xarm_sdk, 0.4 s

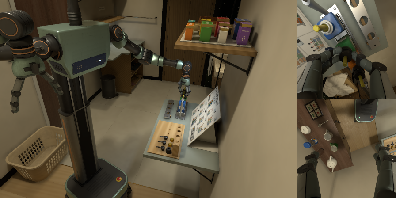R 329 -397 550, 0 0 -100, 0 100 0, 126, tips 0 -75 146, 12 74 147, -12 74 147. L 428 622 152, 0 1 -100, -96 27 0, 22, tips 0 19 145, 12 -18 146, -12 -21 146. Base. Camera 940 -649 882, -48 72 -51, 82 57 3
right.set_servo_cartesian([329.4, -397.3, 550.1, 179.8, 0.0, -180.0])
right.set_gripper_position(850)
right.move_thumb(0.0, -74.9, 145.6)
right.move_index(11.5, 73.6, 146.7)
right.move_middle(-11.5, 73.6, 146.7)
left.set_servo_cartesian([428.0, 622.5, 151.7, 180.0, 0.3, -105.7])
left.set_gripper_position(145)
left.move_thumb(0.0, 18.9, 144.7)
left.move_index(11.5, -18.2, 145.6)
left.move_middle(-11.5, -21.3, 145.7)
base.move(0.0, 0.0, 0.0)

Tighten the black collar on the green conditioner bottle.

right.set_servo_cartesian([330.5, -395.9, 550.3, 180.0, -0.1, -180.0])
left.set_servo_cartesian([427.4, 623.6, 145.2, 180.0, -0.1, -149.1])
left.set_gripper_position(50)
left.move_thumb(0.0, 13.9, 143.7)
left.move_index(11.5, -16.2, 145.6)
left.move_middle(-11.5, -17.3, 145.7)
base.move(0.1, 0.0, 0.0)
